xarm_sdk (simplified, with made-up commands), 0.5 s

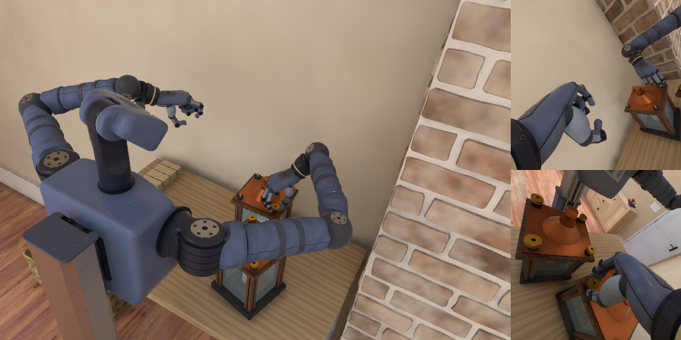R 493 -207 1074, -3 3 -100, -67 74 5, 22, tips 15 28 125, 24 65 126, 6 65 126, -10 40 66, -22 40 59. L 479 116 1282, 33 -34 -88, -62 63 -47, 18, tips 17 -24 106, 17 -70 108, 6 -44 74, -10 -40 66, -21 -39 60. Base. Camera -450 -606 1994, 71 36 -61, 51 -86 7
right.set_servo_cartesian([492.6, -206.7, 1074.3, 177.3, -0.1, -138.2])
right.set_gripper_position(198)
right.move_thumb(15.2, 27.7, 124.7)
right.move_index(24.0, 64.9, 126.1)
right.move_middle(5.9, 65.1, 125.6)
right.move_ring(-10.1, 40.5, 65.8)
right.move_little(-21.8, 39.6, 59.2)
left.set_servo_cartesian([479.4, 116.0, 1281.6, -151.8, -0.3, -135.5])
left.set_gripper_position(160)
left.move_thumb(17.0, -23.9, 106.0)
left.move_index(16.8, -70.3, 107.6)
left.move_middle(6.5, -43.8, 73.9)
left.move_ring(-9.6, -40.1, 65.6)
left.move_little(-21.5, -38.7, 59.7)
base.move(0.0, 0.0, 0.0)

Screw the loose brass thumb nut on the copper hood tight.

right.set_servo_cartesian([491.1, -207.3, 1074.1, 177.1, -0.2, -183.0])
right.set_gripper_position(26)
right.move_thumb(17.3, 47.8, 117.9)
right.move_index(21.7, 53.1, 122.4)
right.move_middle(6.0, 56.4, 121.7)
right.move_ring(-10.0, 40.4, 60.6)
right.move_little(-20.7, 40.6, 55.8)
left.set_servo_cartesian([479.5, 115.7, 1281.6, -151.8, -0.3, -135.5])
left.move_thumb(17.0, -23.3, 106.2)
left.move_index(16.7, -70.6, 107.6)
left.move_middle(6.5, -43.4, 73.8)
left.move_ring(-9.6, -40.1, 65.7)
left.move_little(-20.9, -38.9, 59.2)
